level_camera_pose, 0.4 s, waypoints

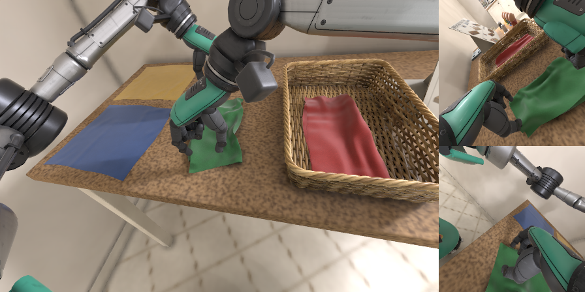R -66 247 223, 0 100 -1, -100 0 -1, 27, tips 15 18 124, 15 76 125, 6 43 74, -10 40 66, -21 39 60. L -39 232 417, -4 100 1, -98 -4 21, 27, tips 15 -18 124, 15 -76 125, 6 -44 74, -10 -40 66, -21 -39 60. Base. Head 22 28. Camera 1097, -10 73 67, 99 14 0
R484562306500600499400500499027t500500500i500500500m500500500r500500500l500500500 L490558354496600501402496521027t500500500i500500500m500500500r500500500l500500500 B500500500 E500500

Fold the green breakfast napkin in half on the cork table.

R484570304500600500401500487027 L488561356491600502403491521027m500500499
